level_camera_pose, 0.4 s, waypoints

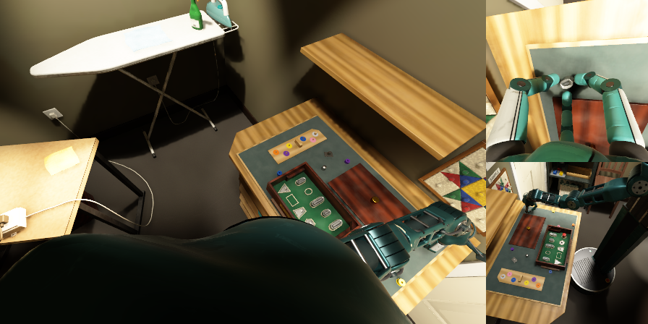R 642 729 140, 23 97 -2, -97 23 6, 29, tips 0 -23 152, 20 11 152, -20 12 152. Base. Camera 765, 0 86 52, 100 0 0
R660682285523597498403523506029t500500500i500500500m500500500 B500500500

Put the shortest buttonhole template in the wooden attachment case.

R660684285523597499403523506021t500504499i494496498m506496498
